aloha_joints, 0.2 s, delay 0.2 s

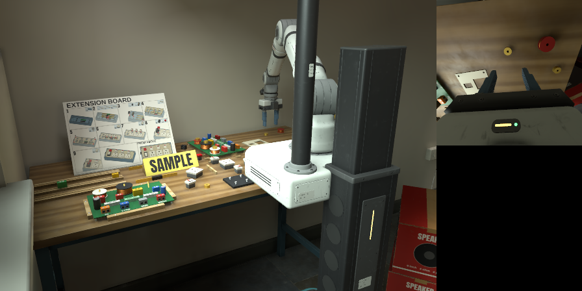R joints 18 56 75 0 49 -21, 683 -204 73, -1 0 -100, 5 -100 0, 56. Torso joints 572. Base. Camera -860 716 544, 88 -36 -31, -39 -92 -2
[0.316, 0.985, 1.304, 0.000, 0.863, -0.368, 0.51, 0.572, 0.000, 0.000, 0.000]

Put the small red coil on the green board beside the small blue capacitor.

[0.407, 1.207, 0.866, -0.005, 1.073, -0.455, 0.51, 0.572, 0.000, 0.000, 0.000]
